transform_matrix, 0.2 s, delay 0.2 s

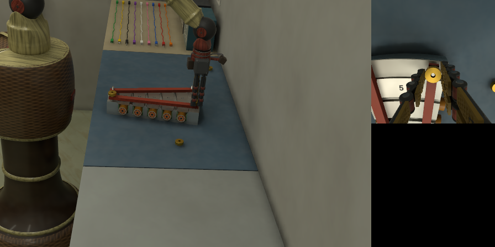R 710 -156 99, 0 1 -100, 16 -99 -1, 28. Base. Camera 657 -1738 935, 1 86 -51, 99 4 10
matrix: 0.986 0.164 0.003 0.710 0.164 -0.986 0.014 -0.156 0.005 -0.014 -1.000 0.099; gripper: 0.028
base: 0.000 0.000 0.000

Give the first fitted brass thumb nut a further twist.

matrix: 0.987 0.159 0.000 0.709 0.159 -0.987 0.014 -0.157 0.002 -0.014 -1.000 0.099; gripper: 0.043
